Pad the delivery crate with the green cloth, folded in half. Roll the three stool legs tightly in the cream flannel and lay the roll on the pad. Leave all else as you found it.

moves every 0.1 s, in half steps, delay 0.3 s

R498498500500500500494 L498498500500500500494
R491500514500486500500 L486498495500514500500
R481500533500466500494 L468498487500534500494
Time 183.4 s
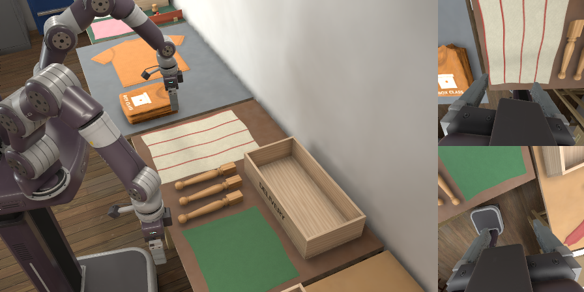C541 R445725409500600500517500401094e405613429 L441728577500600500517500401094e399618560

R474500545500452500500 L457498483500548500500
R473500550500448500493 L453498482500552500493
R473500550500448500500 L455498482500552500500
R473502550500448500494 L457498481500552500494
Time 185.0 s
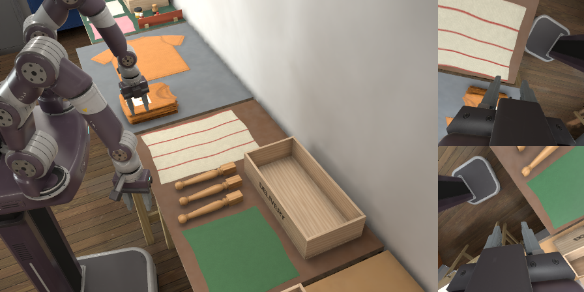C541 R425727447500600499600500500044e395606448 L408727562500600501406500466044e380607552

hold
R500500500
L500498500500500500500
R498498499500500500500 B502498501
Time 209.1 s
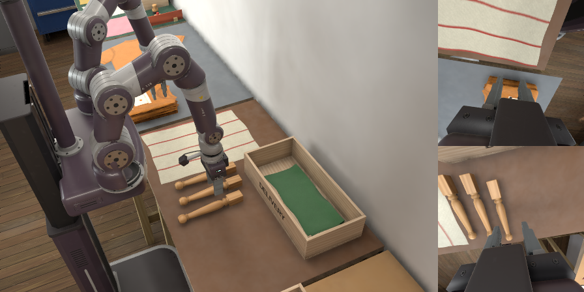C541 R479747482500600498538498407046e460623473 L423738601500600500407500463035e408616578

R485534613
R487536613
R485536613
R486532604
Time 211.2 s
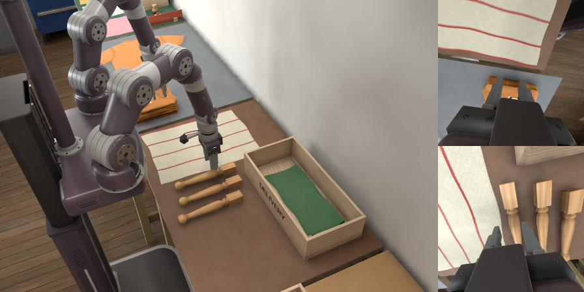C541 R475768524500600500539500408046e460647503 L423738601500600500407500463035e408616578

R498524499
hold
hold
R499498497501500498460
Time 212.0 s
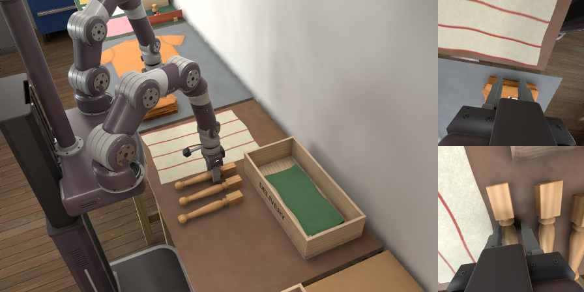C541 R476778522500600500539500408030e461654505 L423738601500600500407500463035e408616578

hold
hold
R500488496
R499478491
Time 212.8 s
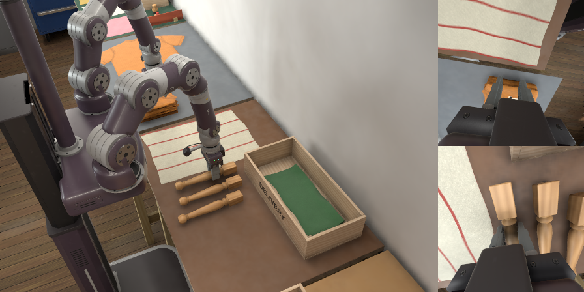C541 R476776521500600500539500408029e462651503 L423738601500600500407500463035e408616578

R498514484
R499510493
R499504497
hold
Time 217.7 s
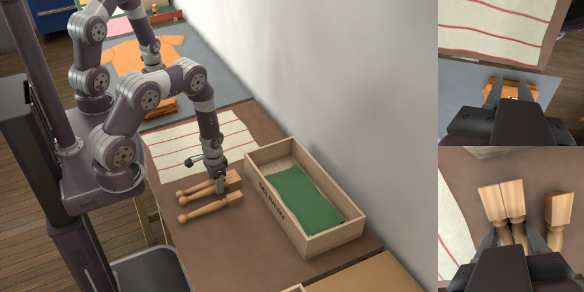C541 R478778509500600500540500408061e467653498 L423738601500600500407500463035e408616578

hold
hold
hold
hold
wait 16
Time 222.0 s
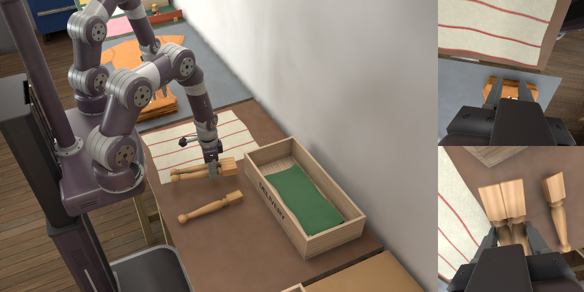C541 R474765520500600500508500400061e459642501 L423738601500600500407500463035e408616578

R488498562502552501500
R488498562503552499500
R487498564503552499500
R487500564502552501500
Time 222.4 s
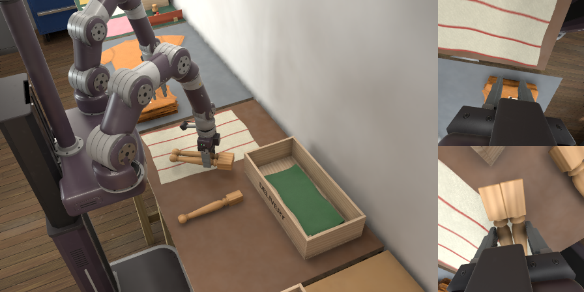C541 R472766534500600499468499405061e455645508 L423738601500600500407500463035e408616578

R490500563502552501500
R490498563502552501500
R488498562503552499500
R487500559503550499500
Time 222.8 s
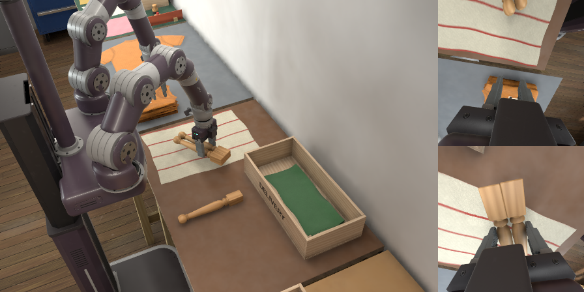C541 R470766548500600499434499425061e451650514 L423738601500600500407500463035e408616578

R488510551502544501500
R493520538502534501500
R496534522503518499500
R499542508503506499500
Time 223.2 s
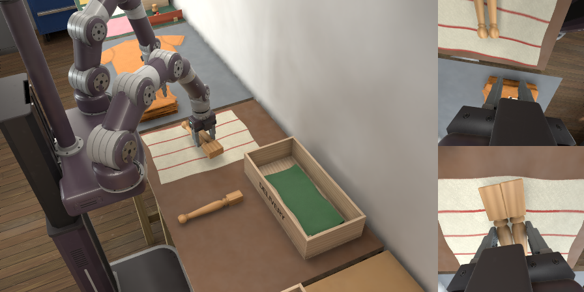C541 R467768561500600499411500455061e448657519 L423738601500600500407500463035e408616578

R500536500
R500524496
R500514496500500500500
R499508497
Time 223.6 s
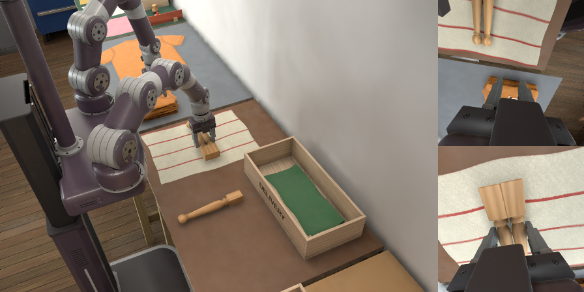C541 R467776564500600500407500463061e448666521 L423738601500600500407500463035e408616578

R499504497
hold
hold
hold
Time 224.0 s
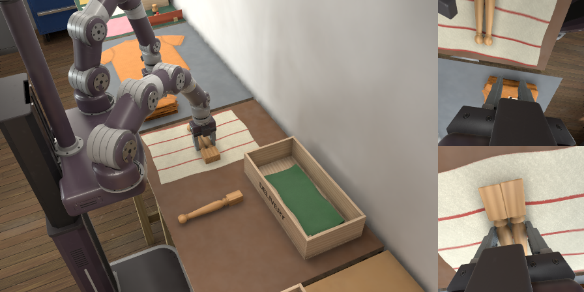C541 R467778564500600500407500463061e448668522 L423738601500600500407500463035e408616578

R501500498502500501510
R501498498
R499498497
R499494497
R499486497
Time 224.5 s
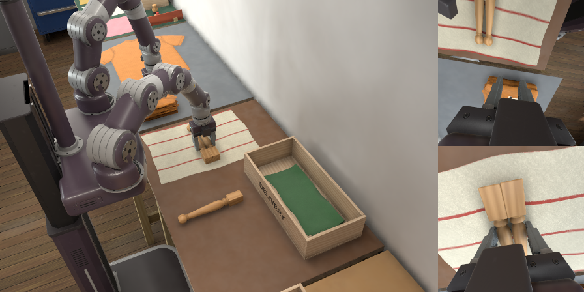C541 R467778564500600500407500463071e448668522 L423738601500600500407500463035e408616578

R499474497
R499454497
R499440491500496500497
R503450465498480499500
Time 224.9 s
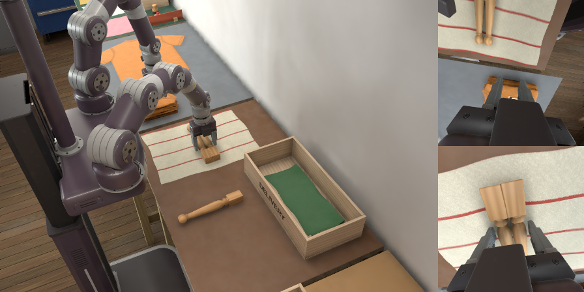C541 R467777564500600500407500463071e448666521 L423738601500600500407500463035e408616578

R509470435498464499496
R515484415500454500500
R516490405500448500497
R515494403498444499500
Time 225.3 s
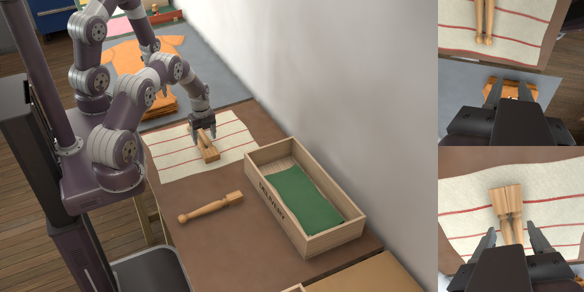C541 R468767559500600500412500453065e449654517 L423738601500600500407500463035e408616578

R515494403498444499497
R515494403497444501500
R515494403497444501496
R515494403498446499500
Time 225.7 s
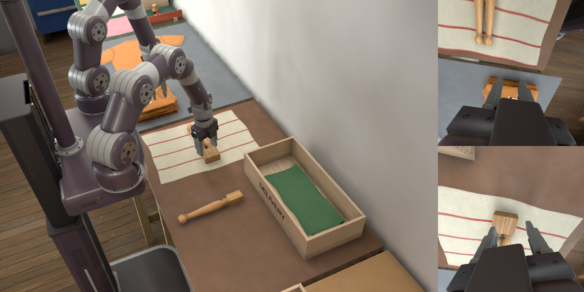C541 R471765540500600501436501423059e454645508 L423738601500600500407500463035e408616578

R515494403498446499497
R516496401498444499500
R516496401498444499497
R515494403498446499500
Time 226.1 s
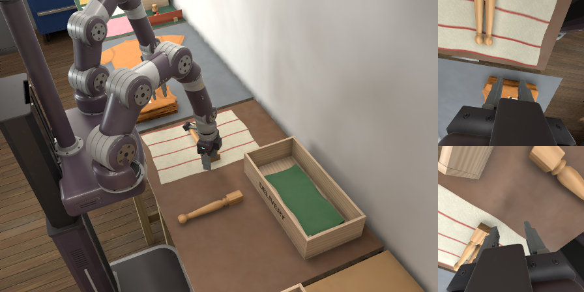C541 R475763519500600501472501404052e459640498 L423738601500600500407500463035e408616578

R515494403498446499497
R516494401498444499500
R514496406498448499500
R509498441498468499500
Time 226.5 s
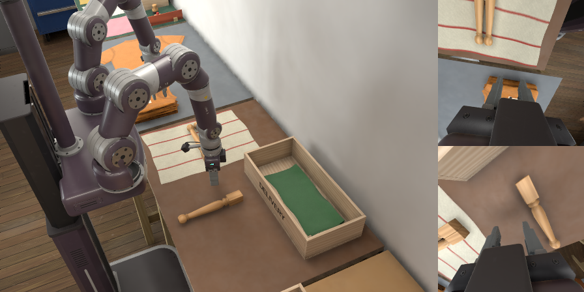C541 R478762499500600501513501401046e465637486 L423738601500600500407500463035e408616578

hold
R500500496498498499500
hold
hold
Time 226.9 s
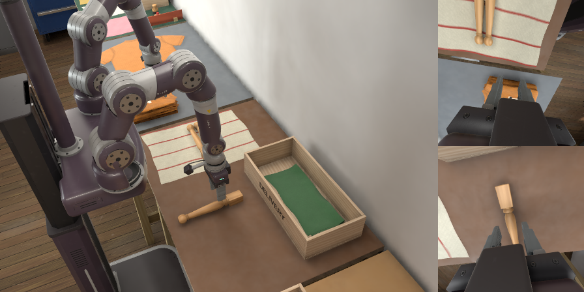C541 R481762484500600501542501409046e468636477 L423738600500600500407500463035e408616578

R497526497
R496552499
R496556500
R498548499e507548505 Le502500501
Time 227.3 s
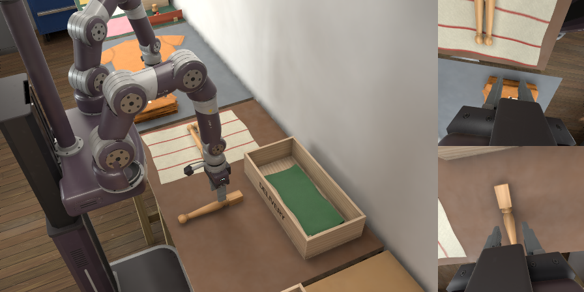C541 R481762484500600500542500409046e469638478 L423738601500600500407500463035e408616578

R498544499e502544501 Le504500501
R499536497e502538501 Le504500501
R499520497
hold
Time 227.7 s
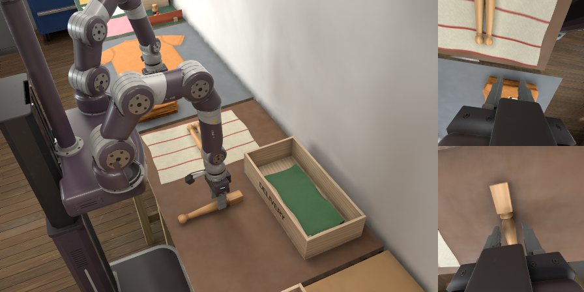C541 R480774484500600500542500409046e472649479 L423738601500600500407500463035e408616578

hold
R498498499500500500460
R498500499500500500460
R498500499500500500465
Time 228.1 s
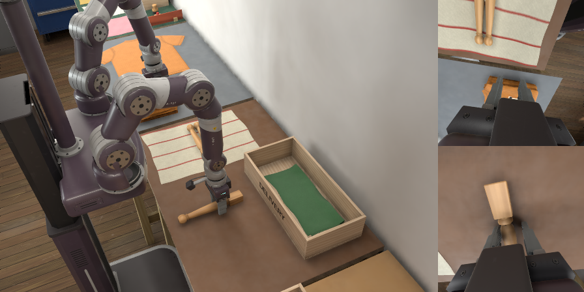C541 R480778484500600500542500409046e472651479 L423738600500600500407500463035e408616578

hold
hold
hold
R497468497
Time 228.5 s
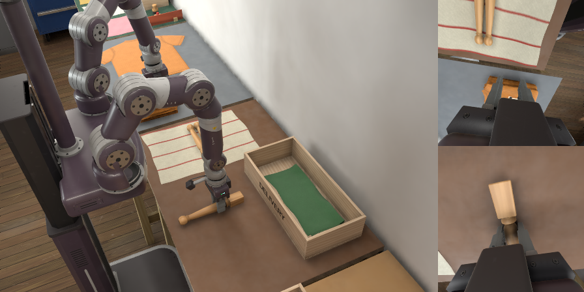C541 R480778484500600500542500409029e472651480 L423738600500600500407500463035e409616578

R494438498500502500500e491440496 Le501500498
R487432510500508500500e488434508 Le498500499
R483444527500518500500e487446523 Le498500499
R485464554500534500500e472470538
R488480579500546500500e463490550
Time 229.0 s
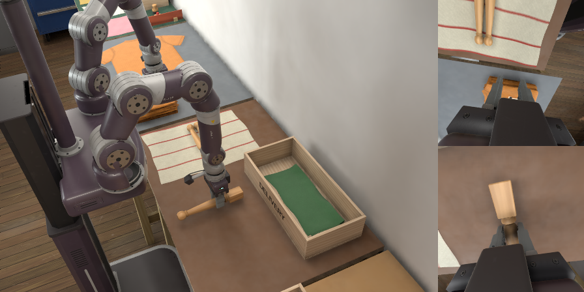C541 R479768485500600500540500408029e470642480 L423738600500600500407500463035e408616578

R487488592500552500500e458500556
R485490595501554498500e461504553 Le501500498
R484490595501554498500
R484490593502552501500
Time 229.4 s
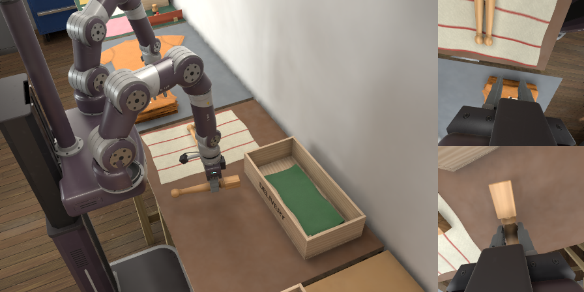C541 R476763500501600499510499400029e463638490 L423738601500600500407500463035e408616577

R484490593502554501500
R484490593503554499500
R484490593503554499500
R484490593503554499500
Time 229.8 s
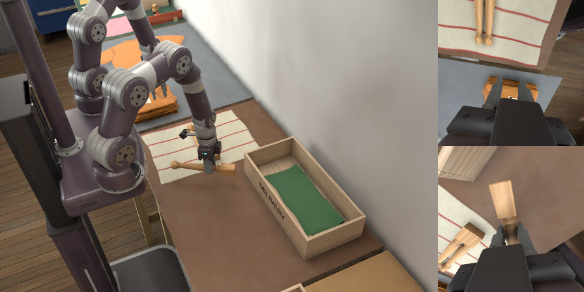C541 R473762520501600498470498405029e456639500 L423738601500600500407500463035e408616577

R486490594503554499500
R486490594503554499500
R484490593502554501500
R486492589502552501500
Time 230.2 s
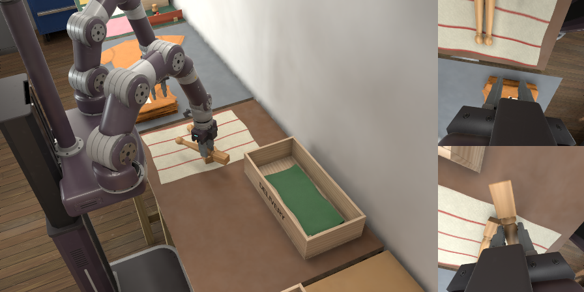C541 R470760540502600498435499424029e451643509 L423738601500600500407500463035e408616577

R488500577503544499500
R490512558503534499500
R493530534503520499500
R497542514503510499500
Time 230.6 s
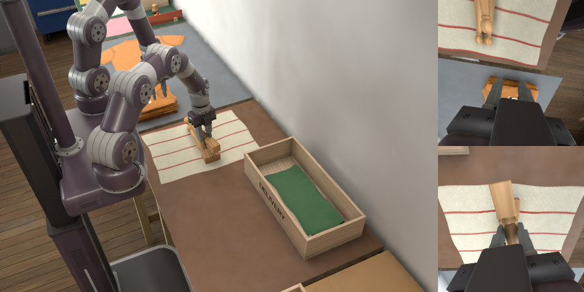C541 R468760559501600497411499454029e447651517 L423738601500600500407500463035e408616577

R499538504
R500524500
R499514497
R499510497
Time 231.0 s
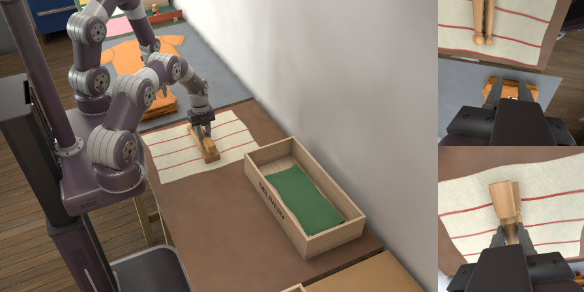C541 R467768564501600497407500463029e447660520 L423738601500600500407500463035e408616577

R499504497
R499500497
hold
hold
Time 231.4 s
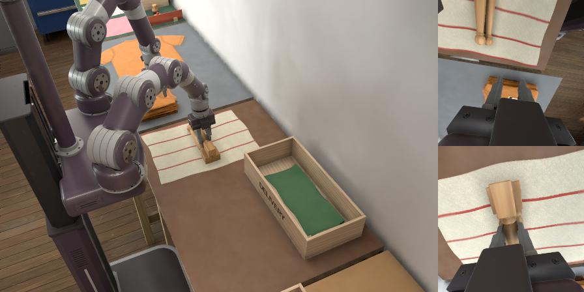C541 R467770564501600498407500463029e447662521 L423738601500600500407500463035e408616577

R499498497500500500510 L495500496
R499498497500500500506 L494502493
L492504493
R499494497 L488506491
R499482497 L487508488
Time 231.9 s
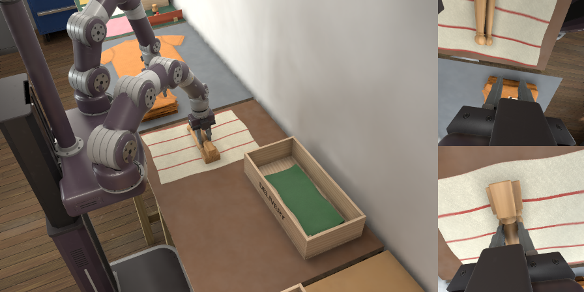C541 R467770564501600498407500463039e447662521 L423738600500600500407500463035e408616577

R499468497 L486510488
R499450497500498500500 L484510487
R498440495500494500500 L484512487
R489454485498476499500 L487512488
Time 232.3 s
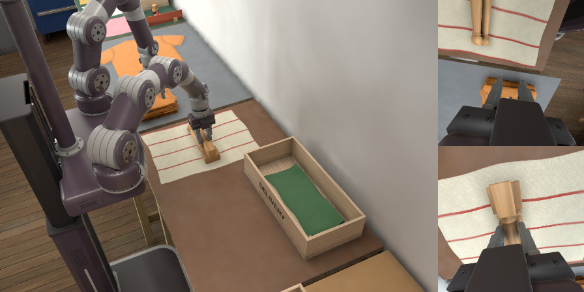C541 R467768564501600498407500463035e447659520 L421740599500600500407500463035e407617578

R482480475497456501500 L489510489
R479496472499444502500 L490510492
R479500472499442502500 L490510492
R478500470497442501500 L492510493
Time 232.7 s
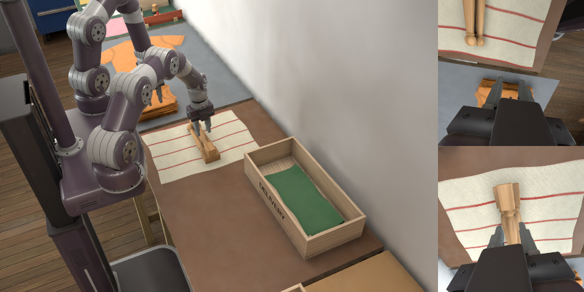C541 R465758562502600498413501451035e445651518 L418743597500600500407500463035e407619580

R476500469498440499500 L492510493
R476502469500440500500 L490510492
R478502470499442502500 L490510492
R478500470499442502500 L491510490
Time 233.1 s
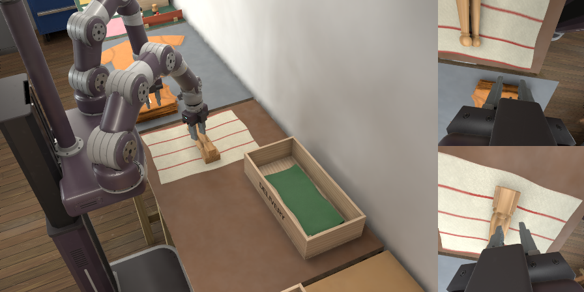C541 R461759556502600498442499419035e443646516 L416746595500600500407500463035e408621581

R478500470499440502500 L493512491
R478500470500440500500 L492512493
R478502470498442499500 L492510493
R477502471497442501500 L490510492
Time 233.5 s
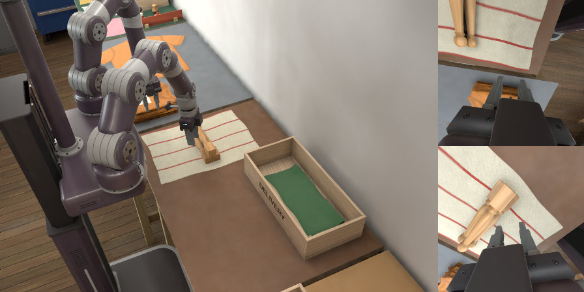C541 R456759550502600499483499401035e441643514 L414749594500600500407500463035e408623583

R478502470499442502500 L490510492
R478500470500440500500 L492510493
R476500469500440500500 L490510492e504510512
R475500471499442502500 L490510492
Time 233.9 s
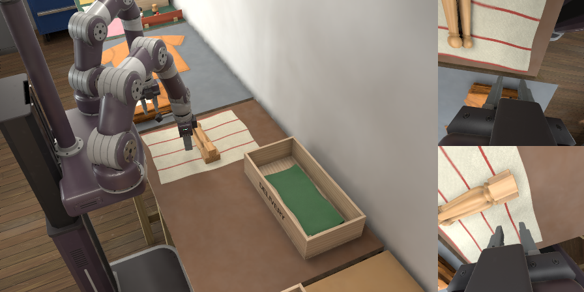C541 R451760544502600499528499404035e439641512 L413751593500600500407500463035e408625584

R477502471497442501500 L492510493
R478502470498440499500 L492510493
R478502470500440500500 L492510493
R478502470499442502500 L490510492
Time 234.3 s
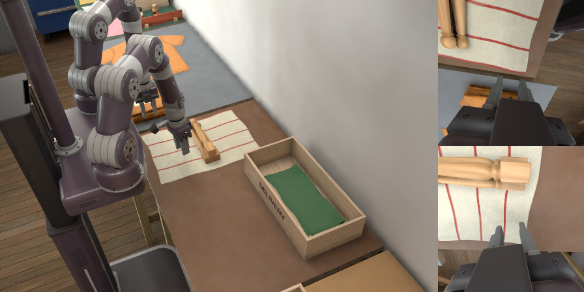C541 R447760538502600500567499425035e437638511 L411754592500600500407500463035e409628586

R478502470499442502500 L490510492
R478500470500440500500 L492510493
R478500470500440500500 L492510493
R476502469497442501500 L492510493
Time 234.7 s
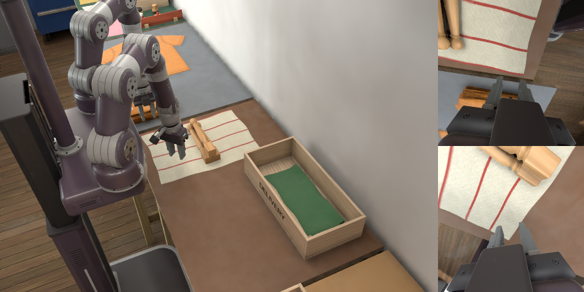C541 R442761532501600500592499462035e435637510 L409757590500600500407500463035e408630588

R476502469497442501500 L490512492
R478502470500440500500 L490512492
R481502473500444500500 L492510493
R486500481500466500500 L496504494
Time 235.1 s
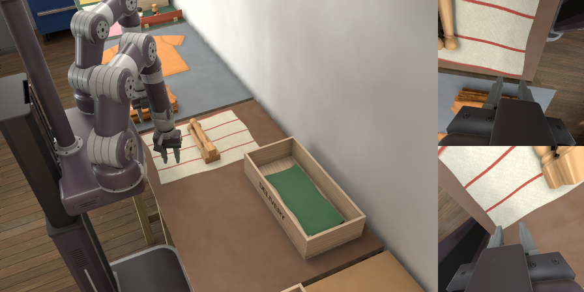C541 R437761526500600500600500506035e432636509 L408760589500600500407500463035e408633590

hold
hold
hold
hold
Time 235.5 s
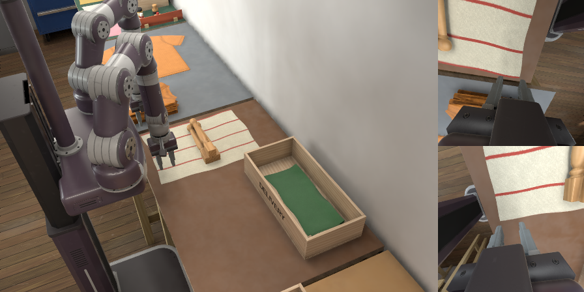C541 R434762521500600500593499538035e431635509 L406762588500600500407500463035e408634591

hold
L501498496
hold
hold
hold
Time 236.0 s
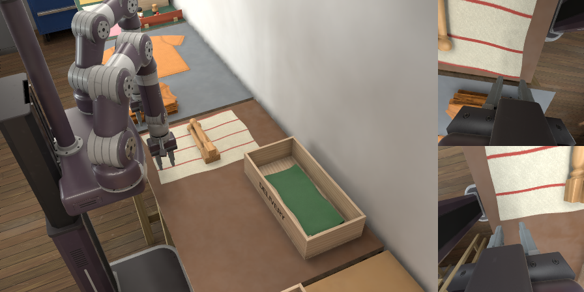C541 R434762521500600500593500537035e431635509 L407762588500600500407500463035e408634590

R495524502 L497522501
R491548505 L494546504
R491556507 L493556508
R490554509 L494554509
R491544505 L497544503
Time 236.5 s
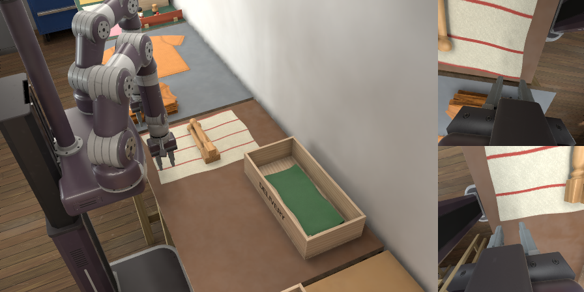C541 R433765522500600500593500537035e431640512 L406765588500600500407500463035e409640593

R496534500 L497532501
R498524499 L498520499
R499516497 L499514497
R499514497 L499512497
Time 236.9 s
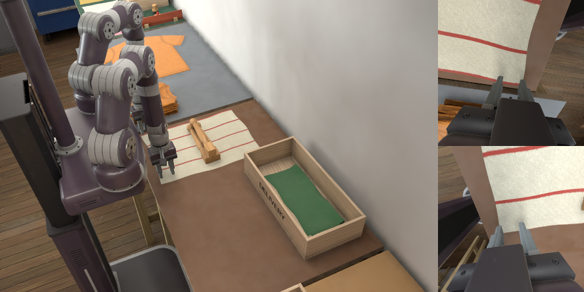C541 R431776524500600500593500537035e430650514 L405776590500600500407500463035e410650598

R498512499500500500500 L499512497
R500508500
Re493512474
Re491512473
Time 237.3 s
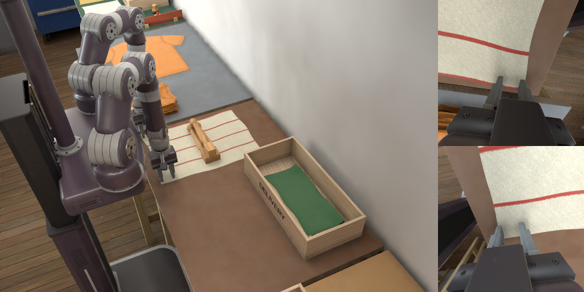C541 R431780524500600500593500537035e429653514 L405780590500600500407500463035e410653598

Re492512471
hold
hold
hold
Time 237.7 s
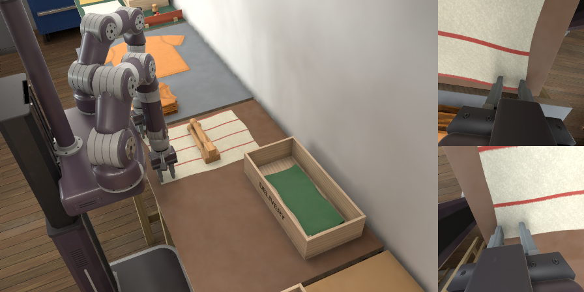C541 R431780524500600500593500537035e430653514 L405780590500600500407500463035e410653598

R500506500
R500506500502500501494 L501504498500500500495
R502506501 L503504499
R504506501500500500490 L504504501500500500495
R506506500 L506504502
R508506501500500500496 L508504501500500500495
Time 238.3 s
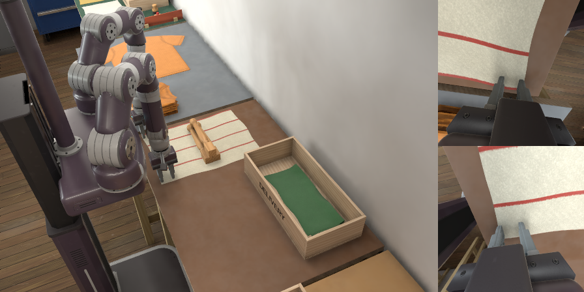C541 R431780524500600500593500537029e430653515 L405780590500600500407500463030e410653598

R508504501 L508504501
R508506501502500501495 L506504500500500500494
R508506501 L506504500
R508506501500500500495 L506504502500500500496
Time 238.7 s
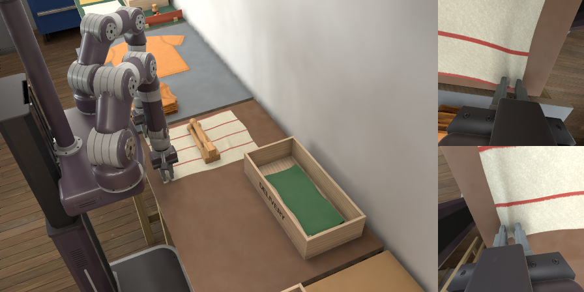C541 R432780524500600499593500537020e431653515 L406780591500600500407500463020e411653598

R508506501 L507504503
R508506501500500500497 L507504503500500500497
R508506501 L507504503
R508504501500500500495 L507504503500500500495
